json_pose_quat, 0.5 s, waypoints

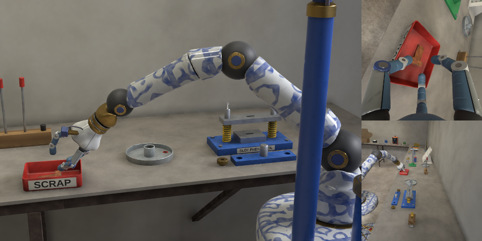R 408 656 72, 34 62 -70, 93 -10 36, 46, tips 0 -31 146, 26 15 146, -27 16 147. Base. Camera -1044 708 657, 92 -25 -32, -26 -97 0
{"arm": {"position": [0.408, 0.656, 0.072], "rotation": [0.104, -0.642, -0.663, -0.370], "gripper": 0.046, "thumb": [0.000, -0.031, 0.146], "index": [0.026, 0.015, 0.146], "middle": [-0.027, 0.016, 0.147]}, "base": [0.000, 0.000, 0.000]}

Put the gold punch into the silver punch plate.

{"arm": {"position": [0.407, 0.561, 0.138], "rotation": [0.076, -0.609, -0.711, -0.344], "thumb": [0.000, -0.031, 0.147], "middle": [-0.028, 0.016, 0.147]}}
